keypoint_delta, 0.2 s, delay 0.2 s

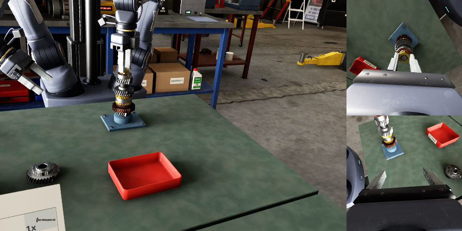R -380 391 976, 76 64 8, 10 0 -99, 105. L -136 348 1084, 0 100 0, 41 0 91, 29. Base. Camera 1362, 4 43 90, 100 -10 0

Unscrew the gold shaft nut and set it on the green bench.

R500500500 L500500500470499472531499526 B500500500
